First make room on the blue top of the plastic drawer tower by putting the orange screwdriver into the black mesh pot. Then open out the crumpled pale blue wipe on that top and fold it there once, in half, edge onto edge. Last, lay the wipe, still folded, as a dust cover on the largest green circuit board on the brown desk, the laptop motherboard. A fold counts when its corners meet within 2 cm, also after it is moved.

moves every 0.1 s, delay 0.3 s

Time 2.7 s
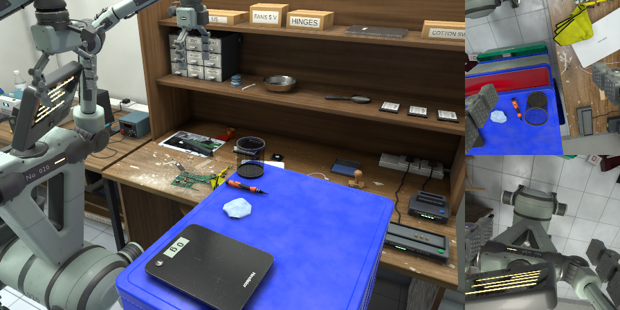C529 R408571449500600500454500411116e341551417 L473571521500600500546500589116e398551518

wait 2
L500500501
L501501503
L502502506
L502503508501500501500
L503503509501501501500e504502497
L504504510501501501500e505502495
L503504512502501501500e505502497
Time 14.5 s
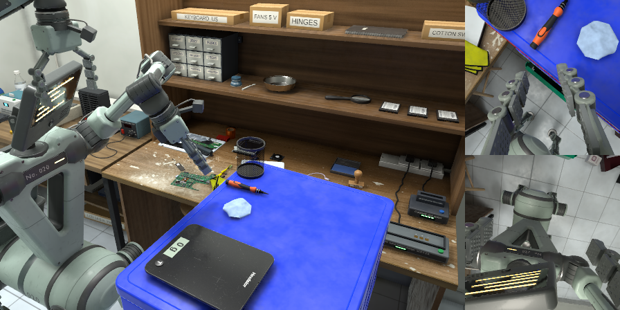C529 R408571449500600500454500411116e341551417 L481618453546587518536501407040e443575526

L496503489500482500500e491500471
L496504489500483500500
L496504489500483500500
L496504490500483500500
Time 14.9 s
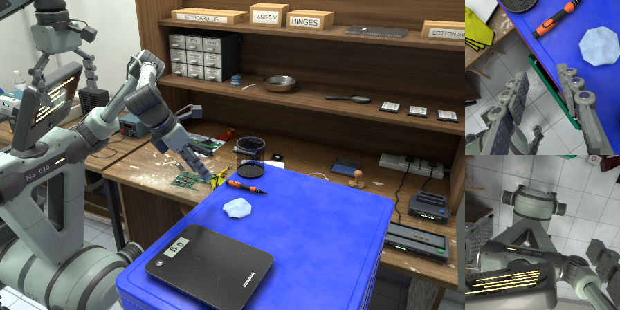C529 R408571449500600500454500411116e341551417 L479620448540587530560500420040e437572513

L498506493500486500500
L500510497500489499500
L502514502500493500500
L504516506500497500500
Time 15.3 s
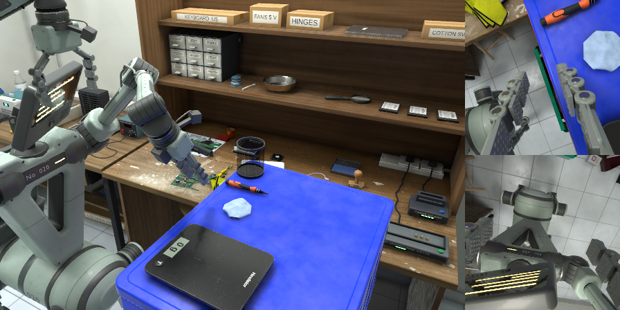C529 R408571449500600500454500411116e341551417 L477621443530587540579500439040e436576501

L504513506
L503508504
L501504502
hold
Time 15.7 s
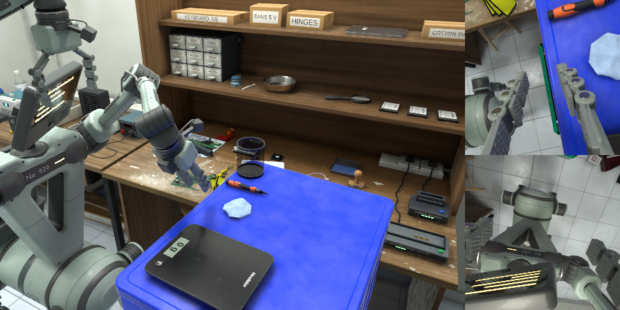C529 R408571449500600500454500411116e341551417 L478627444526586543586500449040e437578499

hold
hold
L502499503500506500500
L505498506500513500500
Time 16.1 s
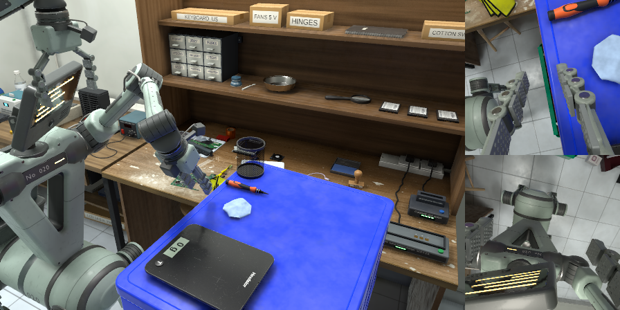C529 R408571449500600500454500411116e341551416 L479629445526586543586500449040e438579500

L508497511500523500500
L511496515500532500500
L513495517500536501500
L513494518500538501500
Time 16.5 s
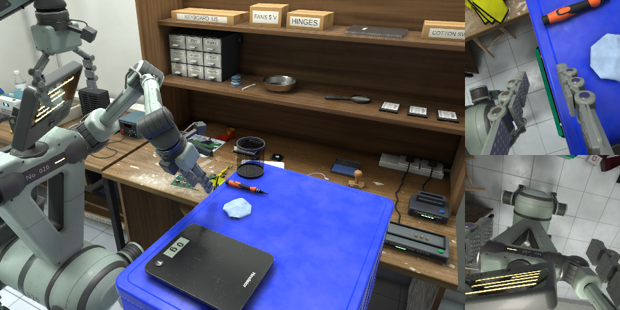C529 R408571449500600500454500411116e341551417 L480629447532586539578500437040e439577504

L513494518500538500500e507502558
L513495518500538500500e507508558
L512495517500538501500e508516557
L512496517500538501500e508522553
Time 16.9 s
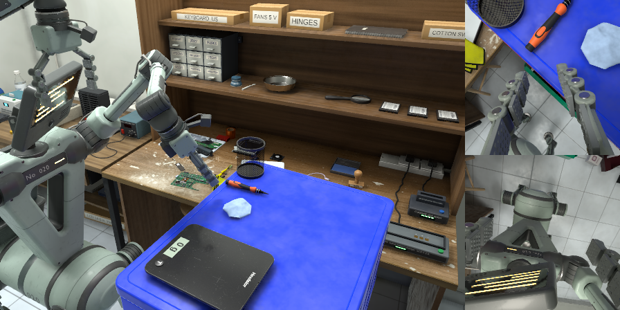C529 R408571449500600500454500411116e341551416 L486626455548586516532500405040e443575525

L512498515500533500500
L511502511501527500500
L510507505501517500500
L509511500500508500500
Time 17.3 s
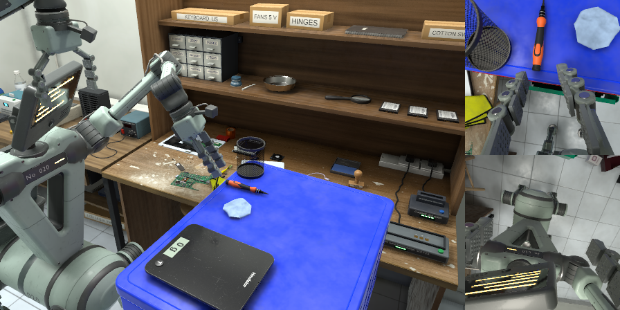C529 R408571449500600500454500411116e341551416 L491624462548586487475499403040e445581551

L506511498
L503507498
L501503499
hold
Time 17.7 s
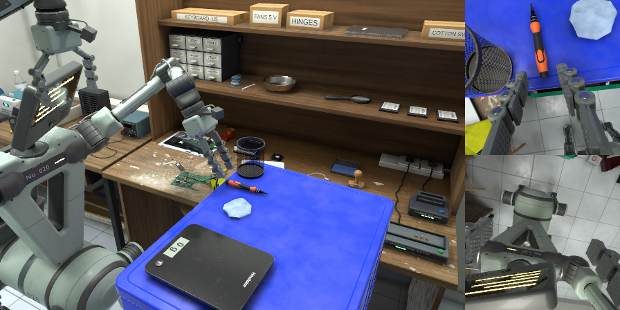C529 R408571449500600500454500411116e341551416 L495628464544587477454500411040e448589560

hold
L501501500
L502503499
L502505499
L502505499
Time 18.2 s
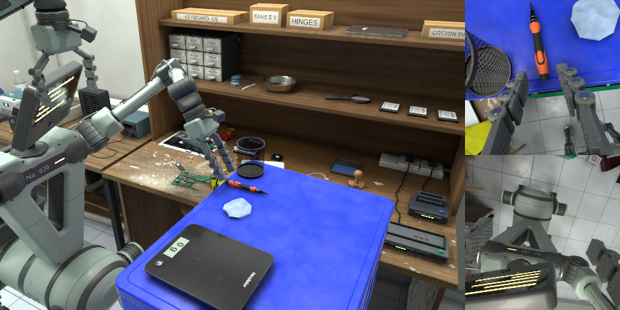C529 R408571449500600500454500411116e341551416 L496629464545586477454500411040e449589560

L502505499
L502505499
L502505499
L502505499
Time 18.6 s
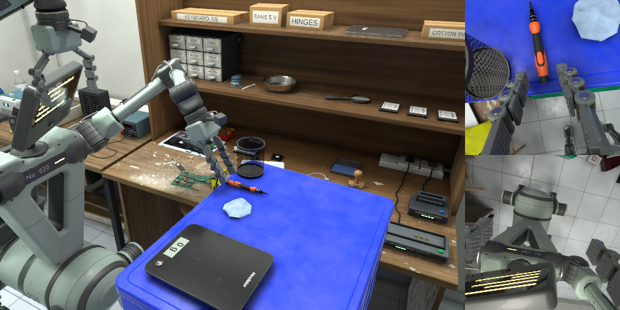C529 R408571449500600500454500411116e341551416 L497631463545587477454500411040e449590559

L502505499
L501506499
L501506499
L501505500
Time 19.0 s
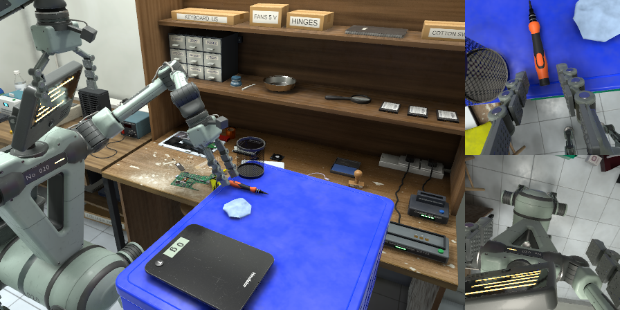C529 R408571449500600500454500411116e341551416 L498633463545586477454500411040e450591559

L501505500
L501505499
L500500500500500500490
L501500500500500500490
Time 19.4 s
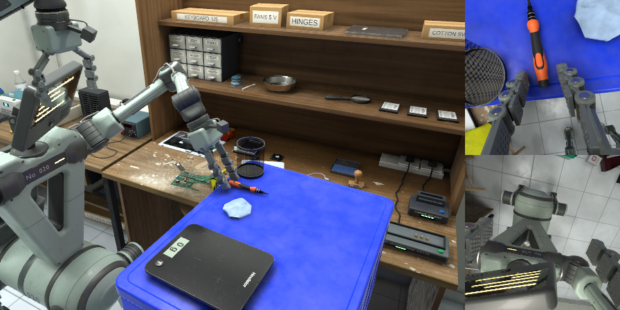C529 R408571449500600500454500411116e341551416 L498636463545586477454500411040e450592559

L502500500500500500490
L501500500
L500500500500500500490
L500500499500500500490
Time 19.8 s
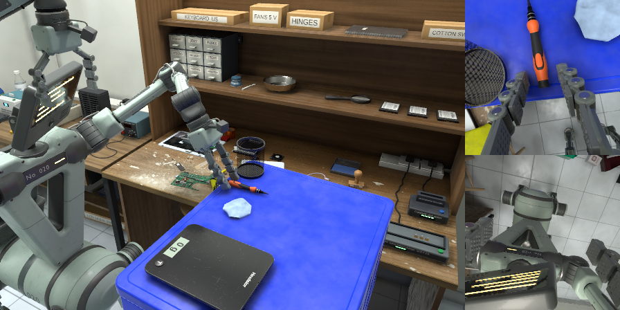C529 R408571449500600500454500411116e341551416 L498636462545586477454500411039e450592559

L500500500500500500490
L501500500500500500478
hold
hold
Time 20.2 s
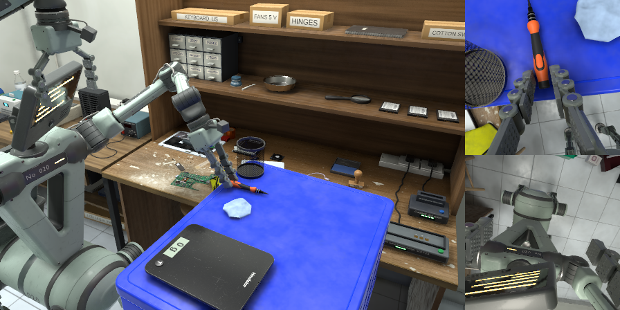C529 R408571449500600500454500411116e341551416 L498636462545586477454500411019e450592559

hold
L499492500502502500500
L499483500505505500500
L500473500509509500500
